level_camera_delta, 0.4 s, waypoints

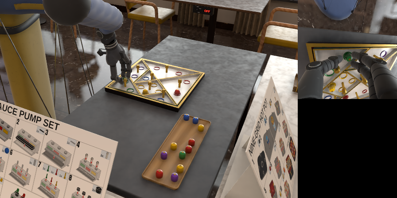R -106 692 1291, 25 95 20, 39 -29 87, 23, tips 0 -25 177, 15 21 178, -15 20 177. Base. Camera 737, 1 53 85, 100 -2 0

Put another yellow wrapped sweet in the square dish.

R515451468499503502499t500502499i500501500m500501501 B500500500
